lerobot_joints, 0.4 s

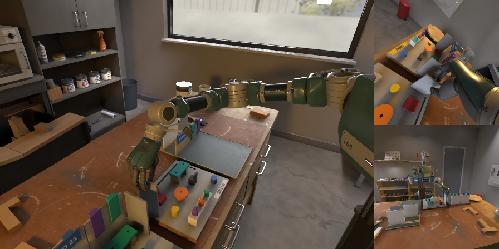R joints 70 35 -71 76 89 -56 -31, 645 -63 159, 5 2 -100, 45 89 4, 21, tips 15 29 125, 24 65 125, 6 65 125, -10 40 66, -21 39 59. Torso joints 799. Base. Camera 536 458 656, -2 -87 -49, -100 0 2
{"j1.pos": 69.7, "j2.pos": 35.2, "j3.pos": -71.3, "j4.pos": 76.1, "j5.pos": 89.3, "j6.pos": -56.2, "j7.pos": -30.7, "grip.pos": 22, "thumb_x.pos": 15.1, "thumb_y.pos": 28.8, "thumb_z.pos": 124.5, "index_x.pos": 23.8, "index_y.pos": 64.8, "index_z.pos": 125.3, "middle_x.pos": 6.2, "middle_y.pos": 64.6, "middle_z.pos": 124.9, "ring_x.pos": -9.6, "ring_y.pos": 39.9, "ring_z.pos": 66.1, "little_x.pos": -21.5, "little_y.pos": 38.5, "little_z.pos": 59.0, "t1.pos": 798.5, "forward.pos": 0.0, "left.pos": 0.0, "turn_left.pos": 0.0}

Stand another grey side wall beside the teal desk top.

{"j1.pos": 73.5, "j2.pos": 37.0, "j3.pos": -72.0, "j4.pos": 78.4, "j5.pos": 90.2, "j6.pos": -58.6, "j7.pos": -27.2, "grip.pos": 22, "thumb_x.pos": 15.2, "thumb_y.pos": 28.7, "thumb_z.pos": 124.6, "index_x.pos": 24.0, "index_y.pos": 64.5, "index_z.pos": 125.3, "middle_x.pos": 6.2, "middle_y.pos": 64.7, "middle_z.pos": 124.9, "ring_x.pos": -9.6, "ring_y.pos": 39.9, "ring_z.pos": 66.1, "little_x.pos": -21.3, "little_y.pos": 38.6, "little_z.pos": 58.6, "t1.pos": 798.3, "forward.pos": 0.0, "left.pos": -0.1, "turn_left.pos": 0.0}
